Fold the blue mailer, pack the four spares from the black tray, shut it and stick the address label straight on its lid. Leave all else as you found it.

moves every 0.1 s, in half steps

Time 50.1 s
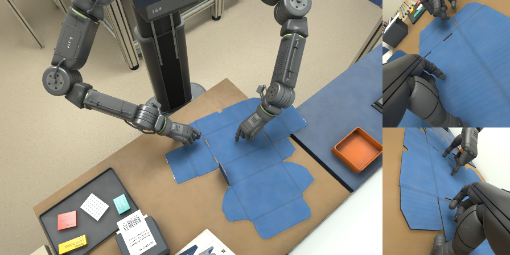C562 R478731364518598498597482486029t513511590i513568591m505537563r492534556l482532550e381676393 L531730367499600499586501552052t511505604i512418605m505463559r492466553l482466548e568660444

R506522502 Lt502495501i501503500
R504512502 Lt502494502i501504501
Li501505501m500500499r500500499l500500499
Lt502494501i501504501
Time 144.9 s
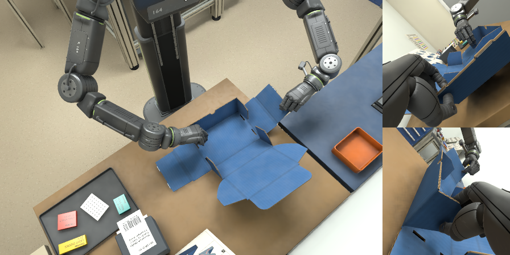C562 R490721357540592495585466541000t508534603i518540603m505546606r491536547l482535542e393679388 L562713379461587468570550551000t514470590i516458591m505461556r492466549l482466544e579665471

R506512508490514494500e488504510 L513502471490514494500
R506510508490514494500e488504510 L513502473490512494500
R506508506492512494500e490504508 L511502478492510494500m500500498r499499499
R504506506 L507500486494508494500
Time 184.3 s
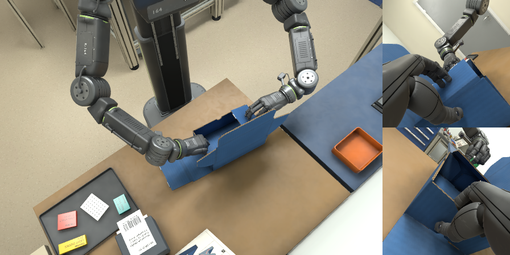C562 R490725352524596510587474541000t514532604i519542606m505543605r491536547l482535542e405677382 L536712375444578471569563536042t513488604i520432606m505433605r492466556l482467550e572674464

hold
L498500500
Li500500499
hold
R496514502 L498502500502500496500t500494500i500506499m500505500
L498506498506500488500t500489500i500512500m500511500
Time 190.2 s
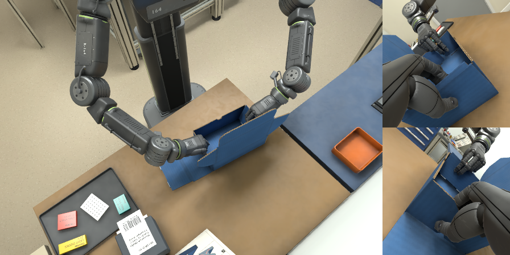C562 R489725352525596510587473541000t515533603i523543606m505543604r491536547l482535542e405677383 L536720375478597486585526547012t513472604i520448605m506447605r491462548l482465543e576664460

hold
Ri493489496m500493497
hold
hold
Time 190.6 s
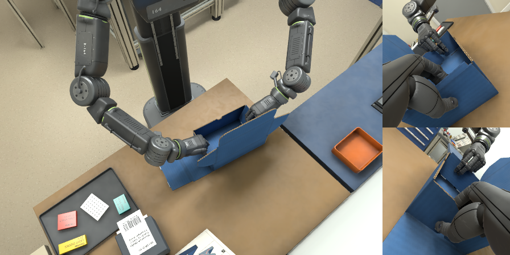C562 R489725352525596510587473541000t514533603i519543606m504543605r491536547l482535542e405677383 L536720375478597486585526547012t513472604i520448605m506447605r491462548l482465543e576664460

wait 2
L502508502
L502514504
L502518504t506469484
L502522502504500502500
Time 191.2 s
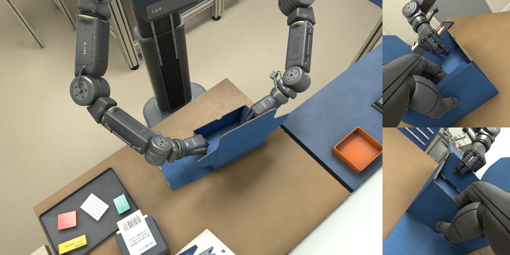C562 R489725352524596510587474541000t514533603i518543606m504543605r491536547l482535542e405677383 L536720375478597485585526547012t513472604i520448605m506448605r491462548l482465543e576664460

L502526502506500500500
L502530504506498500500t504469484
L502532504506498500500
L502534504508498500500
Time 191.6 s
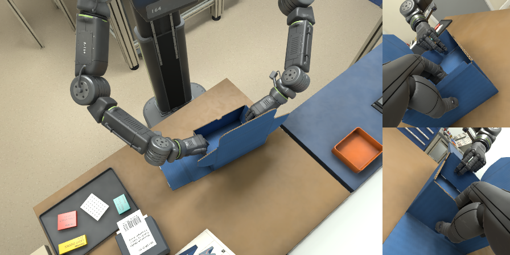C562 R489725352524596510587474541000t514533603i518543606m504543605r491536547l482535542e405677383 L536720375481597486585523547012t513472604i520448605m506448604r491463548l482465543e575664459

hold
hold
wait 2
L504528504
L504522504
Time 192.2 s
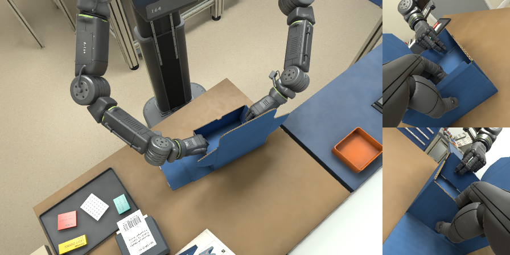C562 R489725352524596510587474541000t514533603i518543606m504543605r491536547l482535542e405677382 L536720375483598487586522547011t513472604i520449605m506448604r491463547l482465543e576663459

L504516504504498506500
L504510504502498508500
L504506504500498512500
L504502504499498514500
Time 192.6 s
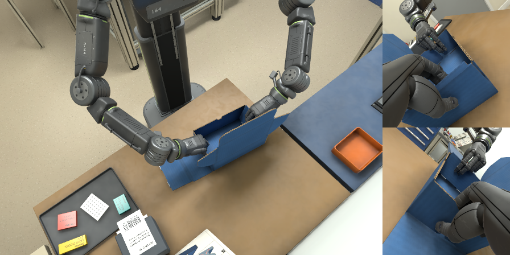C562 R489725352524596510587474541000t514533603i518543606m505543605r491536547l482535542e405677383 L536720375480597487585524547011t513472604i520449605m506448604r491463548l482465543e576664459

L504500504
hold
hold
R500514502t501517493i498487494m500492495
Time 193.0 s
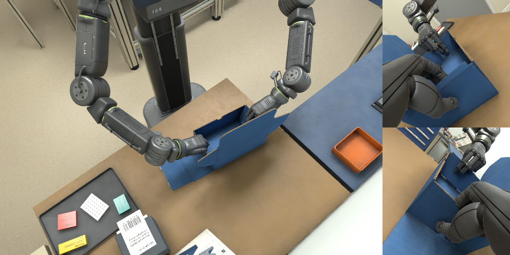C562 R489725352524596510587474541000t514533603i518543606m505543605r491536547l482535542e405677383 L536720375478597486584526547012t513472604i520448605m506448604r491462548l482465543e576665460

hold
hold
L502498502495500514500t502483494i498506498m499507497
L502496502489500524500t500501500i500501500m500501500r500500501
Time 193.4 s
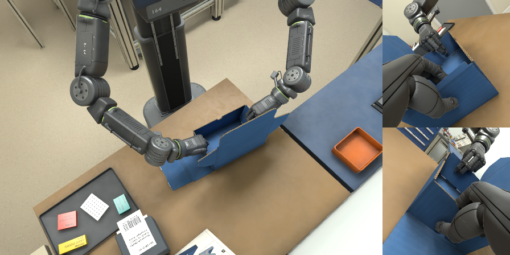C562 R489725352525596510587473541000t514533603i515543605m506543604r491536547l482535542e405677383 L536720375475596485584529547013t513473604i520448605m506448605r491463548l482465543e575665461

L502496502483500535500i500499500m500499500r500500501e489534516
L504498502480500541500t500501500i501499500m500499500r500499500
L504502504478500541500t500500499i500498499m500498499r500500499
R500512500504500502500 L504508502479498537500t500501499i500498499m500498499
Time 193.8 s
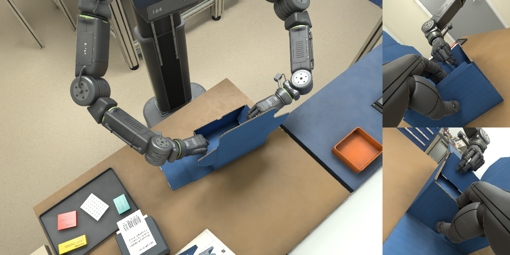C562 R489725352525596510587473541000t513533603i514543605m506543604r491536547l482535542e405677383 L536719375456586475575551542021t512478604i521444605m506444605r491462548l482465543e573671463

L502512502485498527500t501500499
L500514500t501499499m500500499
L500514500496500506500t501499500i499499500m499501499r501504508l501503507
Lt501489498i498504499m499506498r501504506l501502506
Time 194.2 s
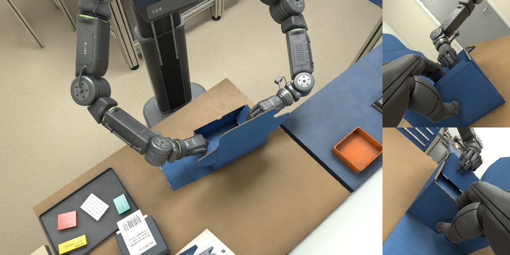C562 R489725352525596511587473541000t513533603i514543605m506543604r491536547l482535542e405677383 L536720376448580470570560539024t512478603i520442605m506442605r492464551l482467546e570675464

L498512500500500502500t502478494i498511498m499512496r500503503l500501503
Lt504468486i498518494m499518492r500500498l500499498
Lt504471487i498515495m499515493r500500498l500500498
Lt503478491i499510497m499511496r500500498l501500498
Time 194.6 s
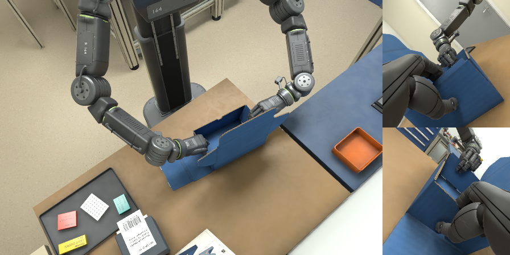C562 R489725352525596511587473541000t513533603i514543605m506543604r491536547l482535542e405677383 L537720376448580469570560539013t512472603i519447604m506446604r491465553l482466546e570676464

Lt501486496i499505499m499507498r500500498l500499498
Lt501488496m499506498l500499498
L496512496t502478491i499511496m499512495r500500498
L496516496500500504500t503472487i498514495m499515493r500500498l500499498
L496520496
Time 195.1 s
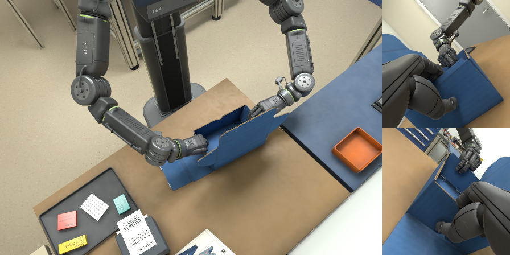C562 R489725352525596511587473541000t513533603i514543605m506543604r491536547l482535542e405677383 L537720376447579469569561539012t512472603i520447604m505447605r491464552l482465544e570676464

L496524496t503471486i498515494m500516492r500500498
L494526496504500498500t505471486i498515495m500516493r500500498
L494526496508500492500r500500498
Rt501517493i502487495m499491495l500500501 L490524494511502486500
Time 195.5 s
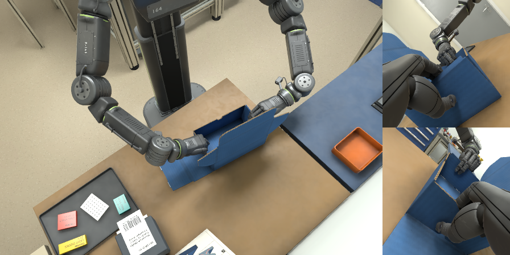C562 R490725352525596511587473541000t513533603i514543605m506543604r491536547l482535542e406677383 L537721376449581470570559540009t513468602i520446605m506446605r491463551l482465543e570676464

L488520494515502479500t504475487r500500498
L488520492517502477500
Rt499518492m498494496 L488520492519500475500e513472483
L488522492519500473500
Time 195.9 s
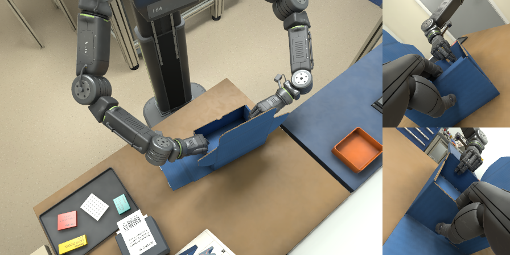C562 R490725352524596511587474541000t512531603i515542605m505542604r491536548l482535542e406677382 L538721376460588475577547543005t513467602i519450604m506449604r491464549l482465543e572672464

Rt500519492i502489495m498493496 L486522493521502473500r500500498
Ri502488495 L486522495521502475500t504474486i498514494m498515493
Ri501489496 L488524494519502479500
Rt501518493i498495498 L488524494515502485500
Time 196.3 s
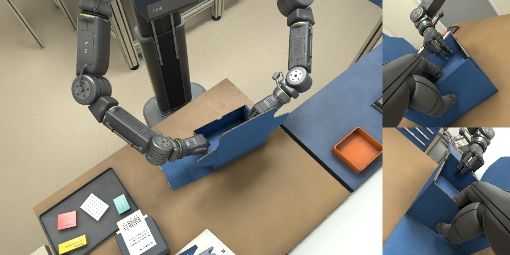C562 R490725352524596511587473541000t512532603i522542606m504543604r491536548l482535542e406677383 L537721376472594481582533546004t514467602i519451604m504450604r492464546l482465543e575667462

R496514498
hold
Ri497492497
hold
Rt502517493i496491497m501490494
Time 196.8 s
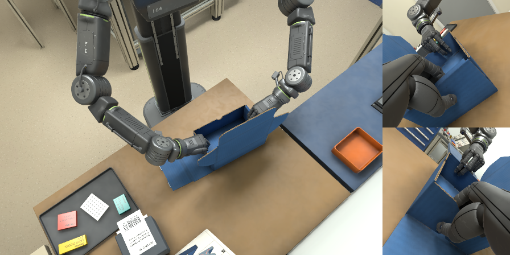C562 R490725352524596511587473541000t512533603i522543606m504544605r491536548l482535542e405677383 L537721376474595482583531547004t514468602i519451604m504451604r492464545l482465543e575666461

R498502496500500500500
hold
Rt503517493i496490496m497492496
R498504496
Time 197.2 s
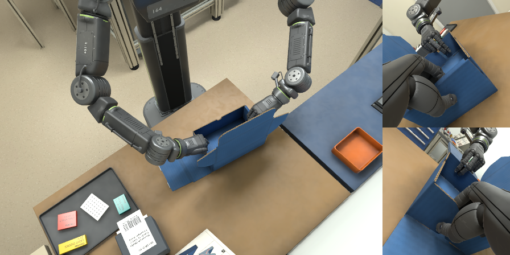C562 R489725352524597510588474541000t512532603i520543606m506543605r491536547l482535543e405677383 L537721375474595482583531547004t514468602i519451604m504451604r492464545l482465543e575666461

hold
R500502498500500500500i498489495m500491494
hold
hold
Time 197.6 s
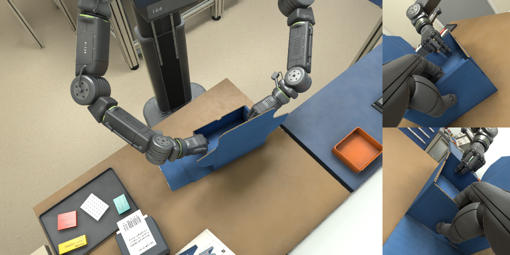C562 R490725352523597509588475541000t512532603i522542605m507543604r491536547l482535543e405677382 L537721375474595482583531546004t514467602i519451604m504451604r492464545l482465543e575666461

Rt504519492i496491496m498493496
hold
R498502498500500500500
hold
Rt505518493i496490496m497491495
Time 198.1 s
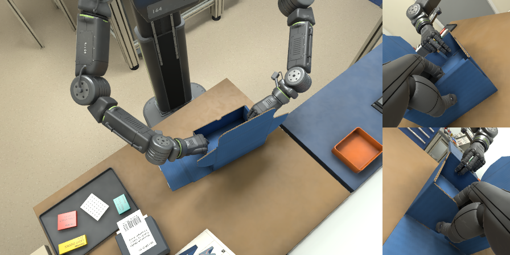C562 R490725352523597509588475541000t513533603i521542606m507544605r491536547l482535543e405677383 L537721375474595482583531546004t514467602i519451604m504451604r492464545l482465543e575666461

hold
Rt504515494i496491496m498492495 Lt502476489i499512496m500512494r499500501
Rt502506498i498496499m501496498 L496522502508500498500t501489496i499505498m500505497r500500501
Rt500500499i500501500m502500500 L496518504510498496500t500501500i499500500m500499500r501500500
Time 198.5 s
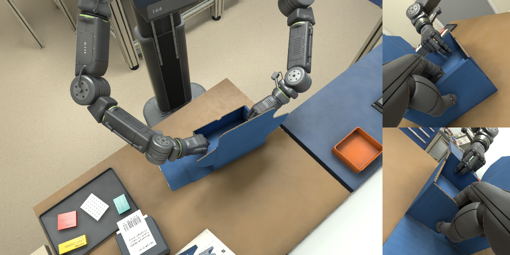C562 R489725352523597509588475541000t513533603i521543606m506544605r491536547l482535543e405677382 L537721375475595483583531547005t514468603i520451604m504450605r492465545l482465543e575666461

R500502498t500499500i500501500m501501500 L498512504i499499500r500499500
Rt500498500i500502500m501502500 L498506504510500494500t500502500i500498500m500499500
Rt500498500i500502500m501502500 L498494504510502494500t500502500i500498500m500498500r499500500
Rt500495500i500505499m501505499r500500501 L496480502510500492500t500505500i500495500m500496500r500500501
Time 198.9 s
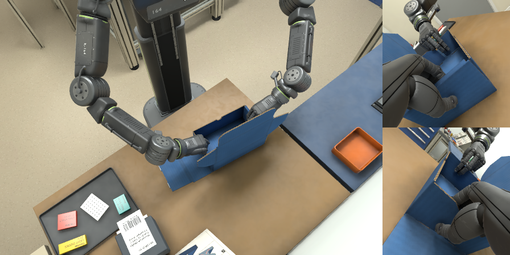C562 R489725352524597509588475541003t513530603i522545606m507546605r491536547l482535543e404677383 L537721375478596486584527548010t514470603i519448605m504448605r492464545l482465543e576664461

Rt500489501i500514500m500511500r500498503l500499502 L496460502510500490500t500512501i500488500m500489500r500501503l500501501
Rt500487501i500514500m500514500r500498507l501498505 L494440500508500488500t499517501i501483500m500484500r500502506l501502504
Rt500491501i499512500m499511501r500499505l500498504 L478436491509494486500t499520501i501481500m501483500r499502508l500501503
Rt500496500m498505500r500499505l501499506 L457442476513486481500i501489501l501501505
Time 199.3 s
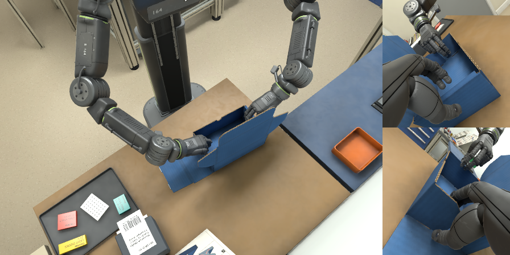C562 R489725351524597509588475541027t513519604i522559606m507559605r492534553l482533547e404677383 L536713375484598490585519550041t513486604i520432605m504433605r492466550l482466546e578658460

Ri498502500r500500505 L440460464515476479500l500501503e490446440
Rr500500505l500500502 L434478459515468479500r500500502l500501503
Rr500501504 L438502461511464484500
L444524464509466486500r500500501
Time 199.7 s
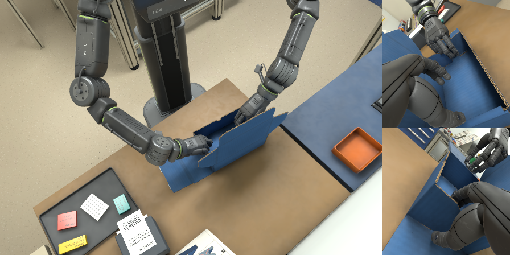C562 R489725351524597509588475541030t513518604i520561606m506560605r492534558l482533550e404677383 L527709369496600497577505564055t512494604i520427606m505427605r492467554l482467549e576651450

Rr500500501 L461554476506474492500l501500501
L477580487
L492592496502494498500
L498592502
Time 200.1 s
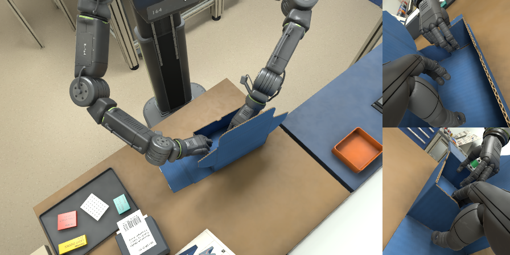C562 R489725351524597509588475541030t513518604i520561606m506560605r491534558l482533550e404677383 L522719366500600500570500572055t512494604i520427606m505427605r491467555l482467550e571654445

Rr500500499 L500576504e478536493
L500558504
R498500502502500500500 L500542502
R498496504506498500500r500500498 L500534502
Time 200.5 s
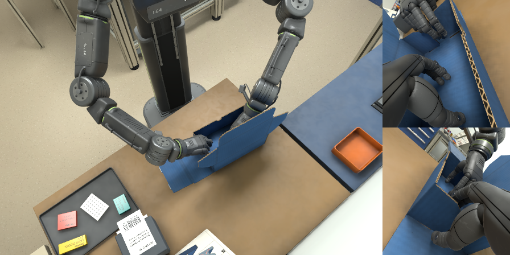C562 R489725351524597509588475541030t513518604i520561606m506560605r491534558l482533550e404677383 L522730366500600500570500572054t512494604i520428606m505428605r491467555l482467550e568659444

R500480506 L500526504
R502458504 Lm500499501
R498430502
R492408498500502500500 L502526504502500498500t501500501i500498500m500498501
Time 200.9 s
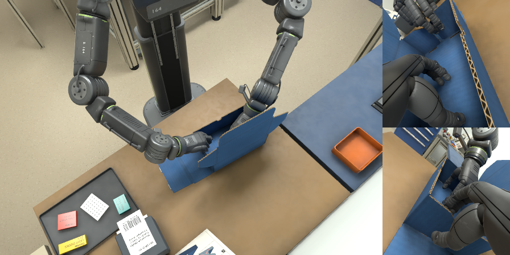C562 R489720353524596511587474541030t513518604i520561606m506560605r491534556l482533550e404675382 L522730366499600499569501572054t512495604i520428605m505428605r491467555l482467550e568660444

R469410487498514504500
R443430472498528508500 Lm500497501
R418462453496538512500 Li499497500
R406490442496542512500
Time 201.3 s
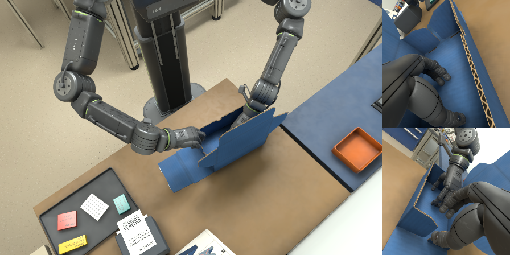C562 R482707349521597507593477530030t513518604i520561606m506560605r491534556l482533550e394669381 L522730366500600500570501572054t512495604i520428605m505428605r491467555l482467550e568660444

R405524434498540510500e437478515 Lt501499501i499496500m500496501
R411556430498534508500
R419580427500528504500
R425592429500524502500 Lm500495501
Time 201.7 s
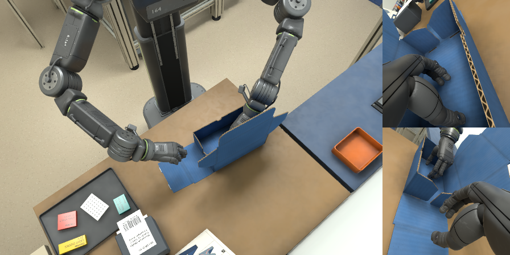C562 R466714338518598502598482511030t513518604i520561606m506560605r491534556l482533550e385668384 L522730366500600500570500572054t512495605i520428605m505428605r491467555l482467550e568660444

R446572444 Li499495499
R469544469498510502500
R489518486 Li499495500
Lt501501500i500500501m500495502
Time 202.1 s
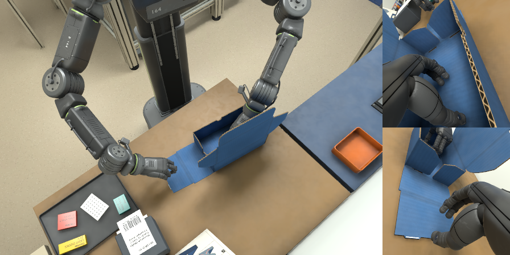C562 R459723331518598501598482503030t513518604i520561606m506560605r491534556l482533550e386670385 L522730365501600500569499572057t513495605i519424605m505429604r491467555l482467550e568660443

R502502500 Lt500495500i501506501m500500501
Lt501487499i500510500m500504500r500499498l500500498
Lt501479498i500514500m500509499r500500497
hold
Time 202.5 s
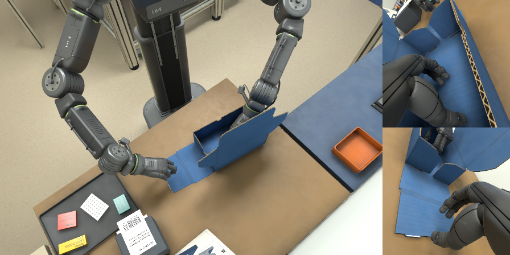C562 R459723331517598500598483503030t513518604i520561606m506560605r491534556l482533550e386670385 L522730365500600500569500572056t513496604i519424605m506430604r492466554l482467548e568660443

R504500498 Lt501482499i500512500m499505500r500500498l501500498
Lt500486499i500509500m500497500r500500498
Lt500490500i500508500m500494501r500500498l501499498
Lt500493500i500506500r500500498l500500498
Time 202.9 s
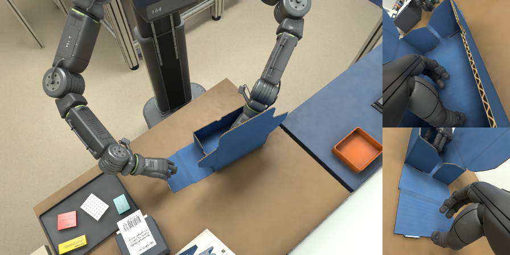C562 R459723331517598500598483503030t513518604i520561606m506560605r491534556l482533550e386670385 L522730365500600500569500572053t513494604i520424605m505434604r492467551l483467546e568660444

Lt500494500m500496501
Lt500496500i500505500m500496501r500499499l500499499
Lm500495501r500499500l500499500
Ri500501500 Lt500496501i500504501r500499501l500500501
Rt500495501i500507501m499495497 Lr500500502l500500502
Rt499485502i497517501m499485486
Rt500477500i496524499m499477470
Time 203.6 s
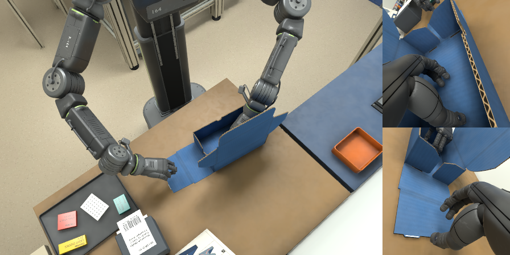C562 R459723331517598500598483503035t513513605i519568607m505554601r491534556l482533550e386670385 L522730365500600500569500572055t513495604i520425605m505431604r492466551l482466547e568660444

Rt500476498i495521497m500482464
Ri495513497m501491475
Rm501499486
Rm501500494
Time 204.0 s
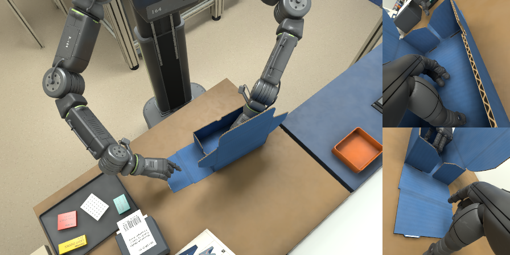C562 R459723331517598500598483503060t513490603i513589604m505536566r491534556l482533550e386670385 L522730365500600500569500572055t513495605i520425605m505431604r492466552l482466547e568660444

hold
R502502500t500508501i500496502 Lt500497500r500500501l500501501
R502506500t500511497i500491500 Li500503500m500497501
R502512498t500512494i500489497
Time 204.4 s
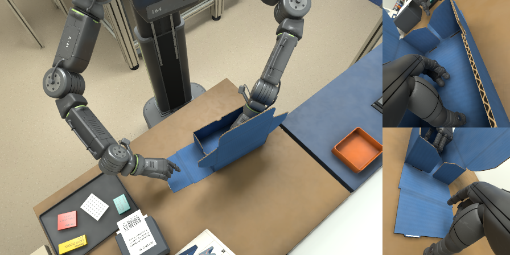C562 R459724331517598500598483503048t513498603i513582605m506537562r491534556l482533550e386670385 L522730365500600500569500572055t513495604i520425605m505431604r492466553l482467548e568660444

R504514498t500512488i500488491 Lt500498500r500500501
R504516498t500510489i500488487 Lm500496501l501500501
R504516498500498502500t500506499i500494499r500500499 Lr500500501
R502516498t500500499i500502499
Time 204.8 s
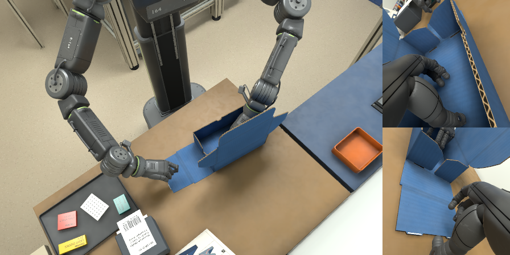C562 R460726330517599501598483504031t513509594i513570597m506537562r491534556l482533550e388671385 L522730365500600500569500572055t513496604i520425605m505431604r492466554l482467549e568660444

R502516496t500502498i500499497 Lr500500501
R502516496t500507498i501491496m500500499r500500499l501500500
R504516498t501517497i502481494m500500497r500500497l501500498
R502516498t500500498i500500498m499500500r500500501l501500501
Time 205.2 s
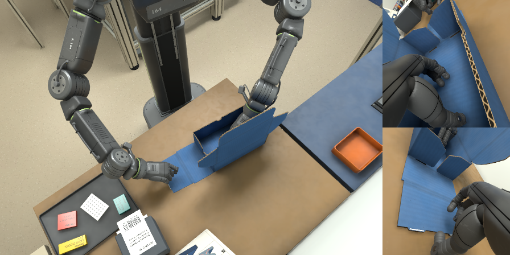C562 R460729330517599501599483504017t513518592i514559592m506537561r492534554l482533549e389672385 L522730365500600500569500572055t513496604i520425605m505431604r492466554l482467549e568660444

R502516498t500497498i500504498r500500501l500500501
R502514496500498502500t500491499i499510500m500500502
R502514496
R506514498t500498500
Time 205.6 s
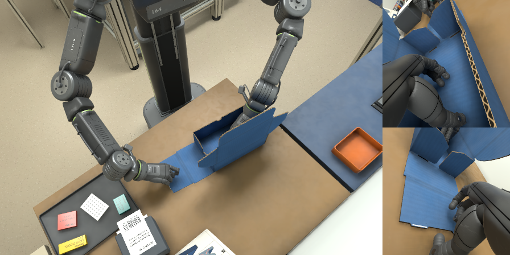C562 R460731329516599501599484505028t513511591i513568592m505537562r492534555l482533550e391673385 L522730365500600500569500572055t513496604i520425605m505431604r492466554l482467549e568660444

R512516504500500504500
R518514507
R520510511498500506500
R520506511498500506500
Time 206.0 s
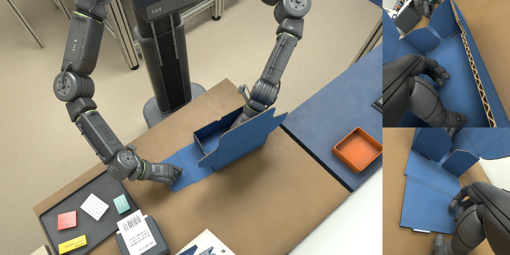C562 R462733330514599501599486505029t513511591i513568592m505537563r492534555l482533550e393674384 L522730365500600500569500572055t513496604i520425605m505431604r492466554l482467549e568660444

R518504509
R516502507
R512500506502500498500
R510498504502500494500
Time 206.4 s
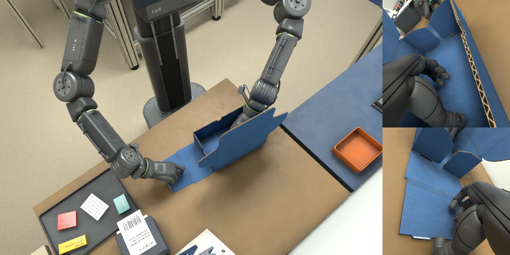C562 R463733331513599500599487505030t511509591i513568592m505537563r492534555l482533550e393674384 L522730365500600500569500572055t513496604i520425605m505431604r492466554l482467549e568660444

R508494504502500492500
R508488504502500488500
R510480504502500488500t502503499
R510472506501500486500
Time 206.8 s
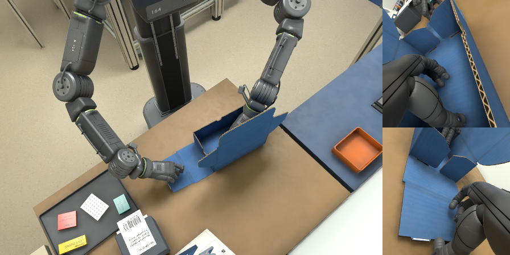C562 R463731331518598501598482505032t511508592i513568592m505537563r492534555l482533550e392674385 L522730365500600500569500572055t513496604i520425605m505432604r492466554l482467549e568660444

R514466507501498484500t503504498
R518460509501496484500t503505497
R523458513501494484500e490494500
R529458517501494486500t504506497
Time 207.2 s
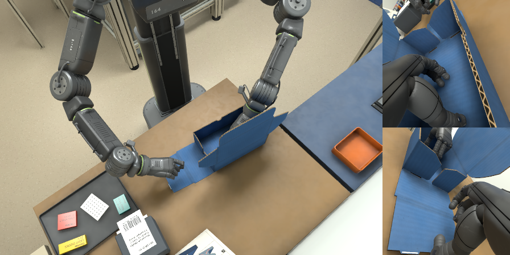C562 R466724333526596502596474507027t513512590i513568592m505537563r492534555l482533550e390674386 L522730365500600500569500572056t512497604i519426605m505431604r492466554l482467549e568660444

R531462517500492494500t502502499
R527466517500490502500t500498501
R527476515498486512500t499497501
R527488517499484518500
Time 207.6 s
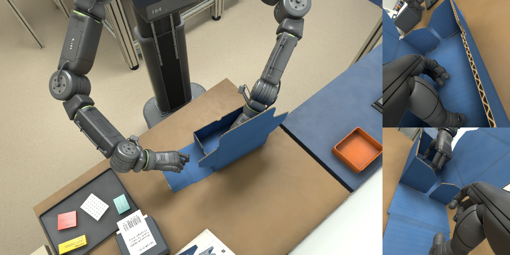C562 R470719336525597503596475513028t514511591i513568592m505537563r492534555l482533550e390672384 L522730365500600500569500572056t513496604i520425605m505430604r492466554l482467549e568660444

R527498517497482522500t499499500
R523504519497482522500
R513506519495484522500
R505508518497488518500
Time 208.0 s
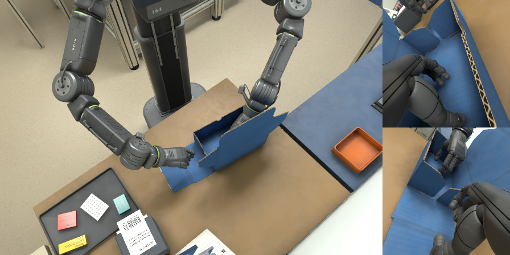C562 R473720339512599503597487523029t513511590i513568592m505537563r492534555l482533550e394670381 L522730365500600500569500572056t513496604i520425605m505430604r492466554l482467549e568660444

R498508512
R498504506498496506500
R500502502
hold
